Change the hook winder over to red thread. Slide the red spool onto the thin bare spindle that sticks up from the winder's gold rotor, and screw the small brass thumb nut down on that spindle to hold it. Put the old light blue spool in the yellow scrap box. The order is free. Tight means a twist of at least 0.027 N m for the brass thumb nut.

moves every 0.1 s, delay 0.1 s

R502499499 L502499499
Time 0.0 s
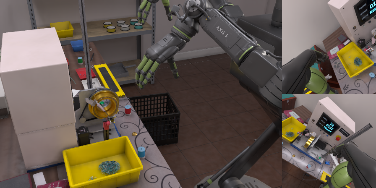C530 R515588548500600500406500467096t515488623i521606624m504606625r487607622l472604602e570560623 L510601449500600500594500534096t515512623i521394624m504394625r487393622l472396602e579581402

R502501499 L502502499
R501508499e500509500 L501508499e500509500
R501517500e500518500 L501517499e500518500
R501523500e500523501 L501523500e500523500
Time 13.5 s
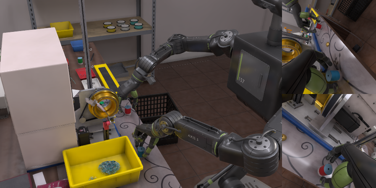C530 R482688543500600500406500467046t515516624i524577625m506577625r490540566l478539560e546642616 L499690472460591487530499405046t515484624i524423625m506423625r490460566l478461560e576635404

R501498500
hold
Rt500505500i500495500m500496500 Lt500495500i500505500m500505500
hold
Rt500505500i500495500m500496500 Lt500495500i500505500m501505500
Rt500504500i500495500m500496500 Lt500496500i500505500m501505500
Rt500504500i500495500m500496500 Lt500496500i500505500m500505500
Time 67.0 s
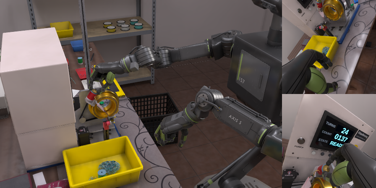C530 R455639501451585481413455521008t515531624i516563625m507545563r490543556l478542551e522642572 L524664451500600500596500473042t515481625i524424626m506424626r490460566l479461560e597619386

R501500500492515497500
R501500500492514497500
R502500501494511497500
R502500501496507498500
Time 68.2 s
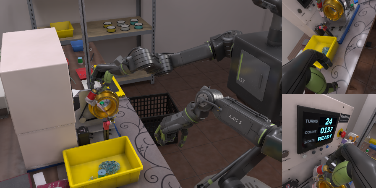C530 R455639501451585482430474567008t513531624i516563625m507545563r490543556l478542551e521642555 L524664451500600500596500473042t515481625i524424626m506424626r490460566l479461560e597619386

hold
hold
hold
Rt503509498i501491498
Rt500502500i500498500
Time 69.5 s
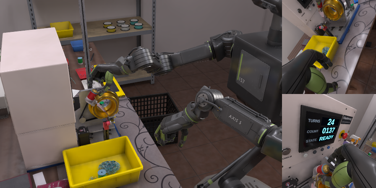C530 R455639501452586482425471560023t515521624i515574625m506544570r490540562l478540556e521642558 L524664451500600500596500473042t515481625i524424626m506424626r490460566l479461560e597619386

R501497501m500500502r500500502l500500502
R503494502m500500502r500500502
R507490503r500500502l501500501
R511486504m500500501l501500501
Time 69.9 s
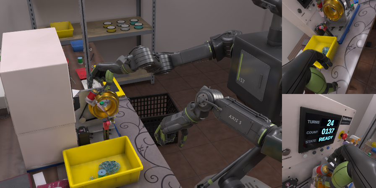C530 R456638501452586482425471560023t515520624i515574626m506543574r490540565l478540559e521642558 L524664451500600500596500473042t515481625i524424626m506424626r490460566l479461560e597619386

R514481506
R519476508
R523472508e494476511
R521473508e492454527
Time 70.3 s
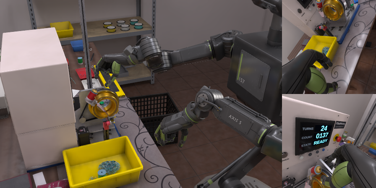C530 R463629504452586481425471560023t515520624i515574626m506543574r490541566l479540559e520640559 L524664451500600500596500473042t515481625i524424626m506424626r490460566l479461560e597619386

R517478509e494443529
R513484508e498455522
R510489506e501475511
R505492503e501486506
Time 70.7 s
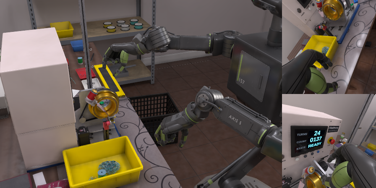C530 R470620507451585482426470560023t515520624i515574626m506543574r490541566l479540559e518620569 L524663451500600500596500473042t515481625i524424626m506424626r490460566l479461560e597620386

R502499501
R501499500500500500500
hold
hold
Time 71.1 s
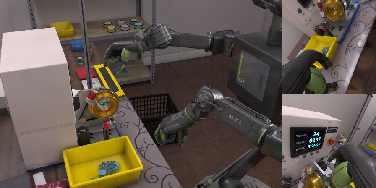C530 R471620507452586482425471560023t515520624i515574626m506543574r490541566l479540559e518616571 L524664451500600500596500473042t515481625i524424626m506424626r490460566l479461560e597620386

hold
hold
hold
hold
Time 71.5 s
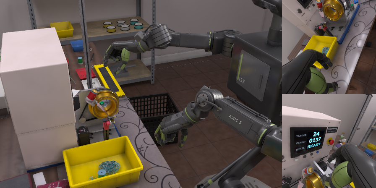C530 R471620507452586482425471560023t515520624i515574626m506543574r490541566l479540559e518616571 L524664451500600500596500473042t515481625i524424626m506424626r490460566l479461560e597620386

hold
hold
hold
hold
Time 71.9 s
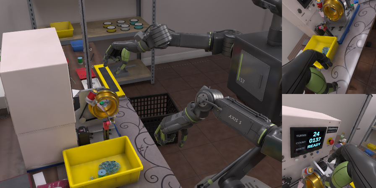C530 R471620507452586482425471560023t515520624i515574626m506543574r490541566l479540559e518616571 L524664451500600500596500473042t515481625i524424626m506424626r490460566l479461560e597620386

done
